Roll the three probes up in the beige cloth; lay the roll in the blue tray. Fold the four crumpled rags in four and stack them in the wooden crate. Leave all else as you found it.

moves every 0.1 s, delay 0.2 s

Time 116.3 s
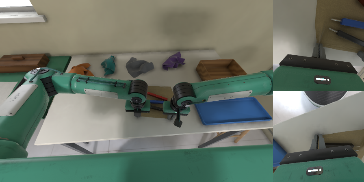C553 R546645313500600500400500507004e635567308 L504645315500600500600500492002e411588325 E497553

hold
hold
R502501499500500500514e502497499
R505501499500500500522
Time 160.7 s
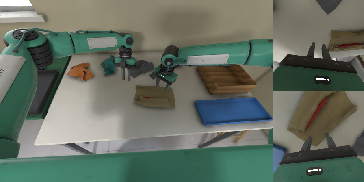C553 R540634355500600500432500573044e622552319 L488631366499593463593487465024e417554330 E497553

R508498502500518500500 L507502499507506497500
R507498502500518499500 L507502499506506498500
R506499502500518499500 L508503498505507499500
R506500503500519500496 L508504498505507499500
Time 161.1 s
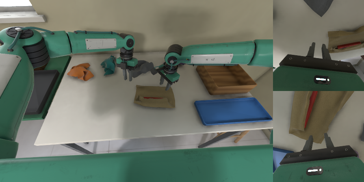C553 R544634357500600500454500589040e624552317 L491632366501596472589487456024e416553330 E497553

R505502502500519500500 L508505499505506499500
R505503502500518500500 L508504499505506499500
R504503502500518500500 L508504498505506499500
R504502502501519500496e500500500 L508504498505507499500
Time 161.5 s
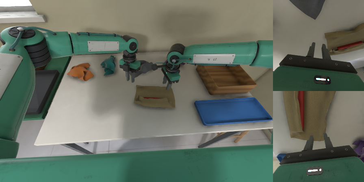C553 R547635358500600500483500599036e625553316 L495634366500598480583489445024e418553330 E497553

R504502502501519500500e500499500 L508504498505507500500
R505502502500519500500 L509504499506506500500
R505503501500519500500 L509504498506506499500
R504503501500519500497 L509504499505506499500
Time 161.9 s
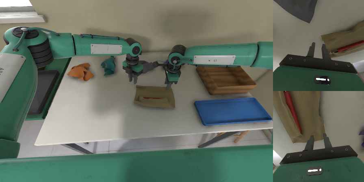C553 R549636360500600500508500600032e626553316 L498637366499599487578493438024e420553331 E497553

R503503501500518499500 L508504499505506499500
R504502502500518499500 L508504498505507499500
R504502502500519500500 L508504498505507499500
R504503502500519500496 L508504498505506499500e507499501
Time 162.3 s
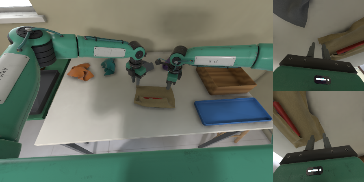C553 R551638361501600500538500592029e627555315 L503639366499600495571497429024e422554331 E497553

R504503502500518500500e500501500
R505502502500518500500e500499500 L501499499501501500500
R504502502500519500500
R503502501500518500500
